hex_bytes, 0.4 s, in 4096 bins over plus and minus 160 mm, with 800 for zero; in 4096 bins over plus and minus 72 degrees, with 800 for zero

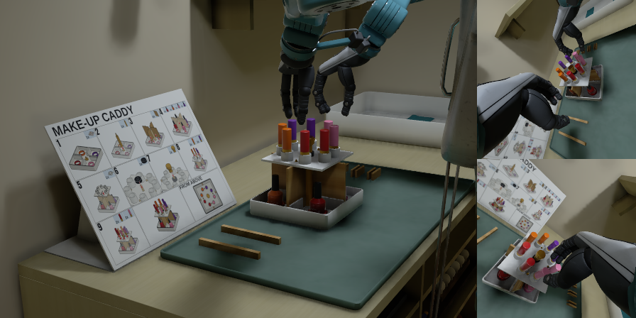R 199 317 1437, -1 100 -2, -75 1 66, 35, tips 15 21 125, 24 72 126, 6 72 126. L 103 283 1241, 0 100 0, 21 0 -98, 35, tips 15 -21 125, 24 -72 125, 6 -71 125. Base. Camera 562, -1 28 96, 100 2 0

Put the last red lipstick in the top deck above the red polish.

2747D26E88037DE473A2780B8087F38008008008007FF7F4800800800800800800A11800800800800800800800800800800800800
